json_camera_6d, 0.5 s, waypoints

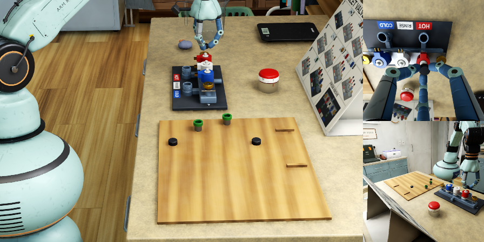R 74 -238 1834, 2 86 50, 47 -45 76, 18, tips 0 -16 146, 18 10 146, -12 7 146. Base. Camera 1697, -2 -87 -50
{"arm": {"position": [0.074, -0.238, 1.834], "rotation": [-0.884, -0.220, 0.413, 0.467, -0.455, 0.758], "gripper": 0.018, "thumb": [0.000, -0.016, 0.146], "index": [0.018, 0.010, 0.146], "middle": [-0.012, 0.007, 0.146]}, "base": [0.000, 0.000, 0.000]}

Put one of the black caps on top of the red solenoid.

{"arm": {"position": [0.073, -0.234, 1.835], "rotation": [-0.888, -0.216, 0.406, 0.459, -0.457, 0.762], "gripper": 0.003, "thumb": [0.000, -0.004, 0.140], "index": [0.002, -0.001, 0.136], "middle": [0.002, 0.000, 0.138]}, "base": [0.000, 0.000, 0.000]}
